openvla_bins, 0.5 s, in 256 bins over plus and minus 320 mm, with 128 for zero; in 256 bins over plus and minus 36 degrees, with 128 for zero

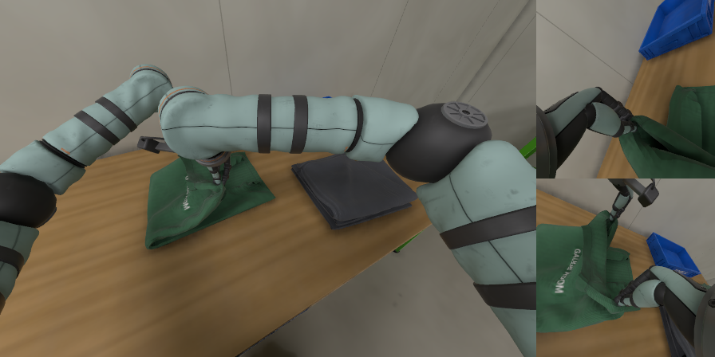R -116 4 412, -17 77 62, 19 -59 78, 0, tips 11 39 104, 18 38 104, 1 45 107. L -223 -152 572, -4 62 78, -14 77 -62, 0, tips 12 -31 105, 18 -42 106, 5 -43 106. Base. Head 0 28. Camera 442, 0 -72 -70

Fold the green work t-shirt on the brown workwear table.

146 131 144 107 109 158 0 128 128 128 128 128 128 128 128 128 143 132 143 146 97 106 1 128 128 128 128 128 128 128 128 128 128 128 128 128 128
